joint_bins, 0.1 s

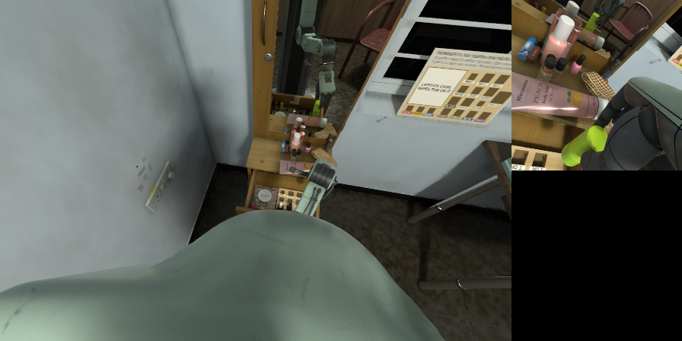R joints 16 2 111 -1 -76 1, 568 -126 217, -1 -1 -100, 95 -30 0, 19, tips 19 31 148, 20 84 150, 8 54 76, -14 52 68. Torso joints 591. Base. Camera 96 17 1005, 50 13 -86, 25 -97 0

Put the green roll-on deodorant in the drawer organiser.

132 122 123 131 139 125 9 128 128 128 128 128 128 128 128 128 128 128 128 128 128 128 128
